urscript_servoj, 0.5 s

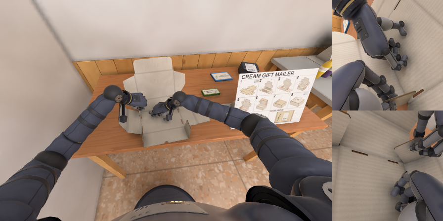R joints 54 28 -72 88 65 -52 -11, 540 -19 780, 1 0 -100, 44 90 0, 30, tips 14 16 107, 16 79 108, 6 43 75, -10 40 66, -21 39 59. L joints 42 27 -45 99 47 -72 -40, 576 92 854, 40 20 -90, -21 97 12, 0, tips 14 -38 124, 23 -49 125, 7 -51 125, -10 -43 56, -22 -42 51. Torso joints 663. Base. Head -7 51. Camera 120 -8 1370, 63 -8 -77, -12 -99 0
servoj([0.9437, 0.4885, -1.2546, 1.5286, 1.1336, -0.9005, -0.1934]) # right
rq_move(175) # right
set_thumb([0.014, 0.016, 0.107]) # right
set_index([0.016, 0.079, 0.108]) # right
set_middle([0.006, 0.043, 0.075]) # right
set_ring([-0.010, 0.040, 0.066]) # right
set_little([-0.021, 0.039, 0.059]) # right
servoj([0.7384, 0.4730, -0.7799, 1.7299, 0.8232, -1.2633, -0.7037]) # left
rq_move(255) # left
set_thumb([0.014, -0.038, 0.124]) # left
set_index([0.023, -0.049, 0.125]) # left
set_middle([0.007, -0.051, 0.125]) # left
set_ring([-0.010, -0.043, 0.056]) # left
set_little([-0.022, -0.042, 0.051]) # left
set_torso([0.663])
set_base([0.000, 0.000, 0.0000])
set_head([-0.1200, 0.8882])

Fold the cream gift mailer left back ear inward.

servoj([0.9213, 0.4897, -1.2581, 1.4945, 1.1538, -0.8722, -0.2349]) # right
rq_move(160) # right
set_thumb([0.012, 0.011, 0.110]) # right
set_index([0.016, 0.078, 0.107]) # right
set_little([-0.021, 0.039, 0.060]) # right
servoj([0.8087, 0.4283, -0.7618, 1.5638, 0.8995, -1.2278, -0.8091]) # left
set_thumb([0.023, -0.079, 0.100]) # left
set_index([0.018, -0.032, 0.116]) # left
set_middle([0.004, -0.030, 0.112]) # left
set_ring([-0.011, -0.042, 0.056]) # left
set_little([-0.022, -0.042, 0.050]) # left
set_base([0.000, 0.000, -0.0006])
